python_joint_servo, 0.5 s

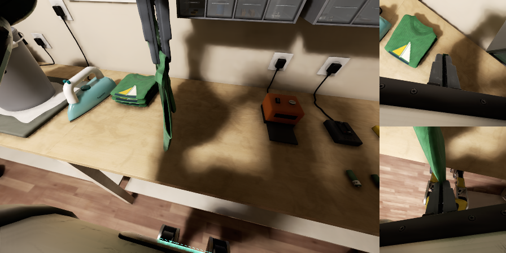R joints 132 -4 -87 78 -49 98 61, 303 98 356, 0 0 -100, 41 -91 0, 4. L joints 115 25 -91 51 -100 91 -134, 643 258 354, 45 18 -87, 38 -93 0, 4. Torso joints 438. Base. Head 12 49. Camera 116 16 428, 64 14 -76, 21 -98 0
right.servo_j([2.306, -0.063, -1.513, 1.361, -0.847, 1.713, 1.072])
right.gripper.move(0.004)
left.servo_j([2.003, 0.431, -1.593, 0.885, -1.742, 1.592, -2.340])
left.gripper.move(0.004)
torso.move(0.438)
base.move(0.000, 0.000, 0.000)
head.move(0.209, 0.856)

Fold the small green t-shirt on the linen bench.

right.servo_j([2.306, -0.063, -1.513, 1.361, -0.847, 1.713, 1.070])
right.gripper.move(0.001)
left.servo_j([2.003, 0.430, -1.593, 0.884, -1.742, 1.592, -2.339])
left.gripper.move(0.003)
head.move(0.209, 0.857)
